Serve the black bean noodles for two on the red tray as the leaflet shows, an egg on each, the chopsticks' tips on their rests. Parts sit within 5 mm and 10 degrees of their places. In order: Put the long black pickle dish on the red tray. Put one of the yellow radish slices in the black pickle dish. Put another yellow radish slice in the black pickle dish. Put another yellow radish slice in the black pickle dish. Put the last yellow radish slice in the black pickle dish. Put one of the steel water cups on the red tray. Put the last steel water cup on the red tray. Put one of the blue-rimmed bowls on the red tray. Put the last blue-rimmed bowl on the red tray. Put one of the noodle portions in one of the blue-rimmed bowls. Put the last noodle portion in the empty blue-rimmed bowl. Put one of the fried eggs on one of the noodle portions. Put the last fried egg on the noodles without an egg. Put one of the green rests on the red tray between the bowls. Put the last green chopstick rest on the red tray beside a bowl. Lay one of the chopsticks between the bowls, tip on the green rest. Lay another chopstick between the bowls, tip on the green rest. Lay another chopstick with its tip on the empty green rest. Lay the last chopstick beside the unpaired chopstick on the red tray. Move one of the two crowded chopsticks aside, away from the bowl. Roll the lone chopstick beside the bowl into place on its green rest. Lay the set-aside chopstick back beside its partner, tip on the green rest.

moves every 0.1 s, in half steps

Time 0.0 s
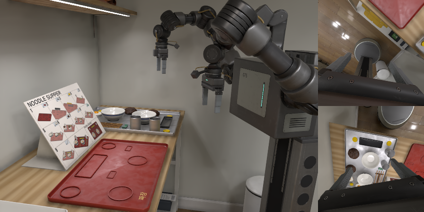C515 R504554627500600500524500403110e564479647 L554573512500600500476500597110e554491451

hold
R500496500 L500496500
R500486500e500488500 L500488500e500488500
R501474498e500474500 L501474498e500474500
R501464498e500462500 L501464498e500464500
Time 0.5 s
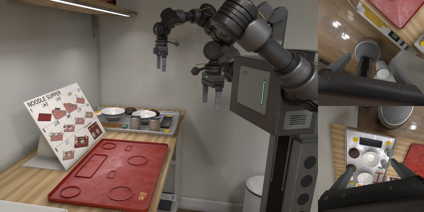C515 R504550627500600500524500403110e564476647 L554569512500600500476500597110e554488451

R500454500e501456498 L501454498e503456499
R500446500e502452497 L500448500e504452500
R500448500e502454497 L500448500e503452499
R500456500e501458498 L500456500e500458500
R500462500e499460502 L500462500e499462502
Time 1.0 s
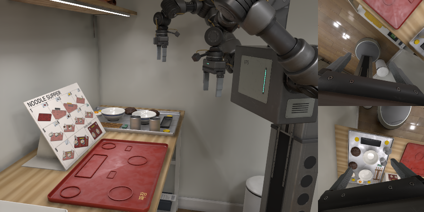C515 R504538627500600500524500403110e565464646 L554557512500600500476500597110e555476451

R500462500e499460502 L500462500e499460502
R500460500e499460502 L500460500e500458500
R501458498e500458500 L500458500e500458500
R503458499e500458500 L501458498e500458500
R502456501e501458498 L501456498e500458500
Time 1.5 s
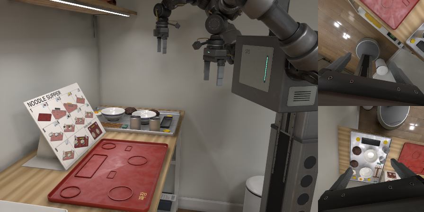C515 R504526627500600500524500403110e565453646 L554545512500600500476500597110e555465451

R500458500e500458500 L500458500e500458500
R500462500e499460502 L500462500e499460502
R500458500e500458500 L500460500e499458502
R500458500e500458500 L500458500e500458500
R501464498e498462503 L500464500e497462501
